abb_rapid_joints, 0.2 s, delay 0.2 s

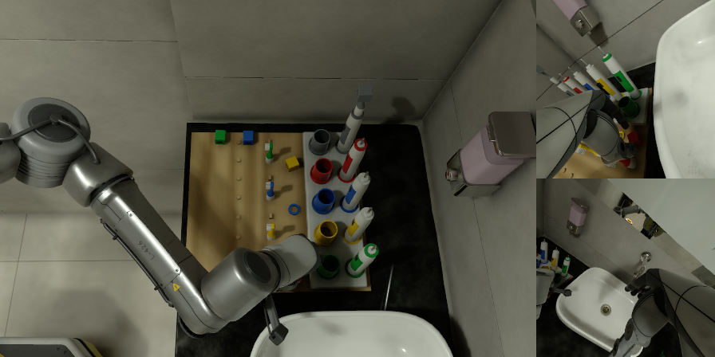R joints 92 31 -60 91 -120 95 -106, 619 61 388, 0 0 -100, 100 0 0, 104, tips 9 -10 133, 25 112 135, 7 113 135, -11 113 131. L joints 41 44 -57 89 21 -80 92, 710 317 52, 0 0 -100, -79 -61 0, 15, tips 15 -29 134, 16 -73 136, 6 -46 80, -11 -44 72. Torso joints 847. Camera 622 135 926, 4 39 -92, 100 0 5
T_ROB_R: MoveAbsJ [92.3,30.9,-60.4,91.3,-120.1,94.7,-105.7], vmax, fine, tool0;
T_ROB_R: g_MoveTo 103.7;
T_ROB_R: Set_thumb [8.8,-9.9,133.1];
T_ROB_R: Set_index [24.9,112.2,134.9];
T_ROB_R: Set_middle [6.5,112.7,135.3];
T_ROB_R: Set_ring [-11.4,113.1,131.4];
T_ROB_L: MoveAbsJ [40.8,43.7,-56.8,89.3,20.9,-79.7,91.8], vmax, fine, tool0;
T_ROB_L: g_MoveTo 14.7;
T_ROB_L: Set_thumb [15.0,-28.9,134.2];
T_ROB_L: Set_index [16.4,-73.0,135.5];
T_ROB_L: Set_middle [6.4,-46.5,80.3];
T_ROB_L: Set_ring [-10.7,-43.5,71.8];
Set_torso [846.5];

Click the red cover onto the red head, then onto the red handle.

T_ROB_L: MoveAbsJ [40.4,42.7,-58.3,86.8,20.0,-77.7,93.1], vmax, fine, tool0;
T_ROB_L: g_MoveTo 14.5;
T_ROB_L: Set_thumb [14.8,-28.9,134.2];
T_ROB_L: Set_index [16.2,-72.4,135.5];
T_ROB_L: Set_middle [6.3,-46.7,80.9];
T_ROB_L: Set_ring [-10.7,-43.3,72.2];
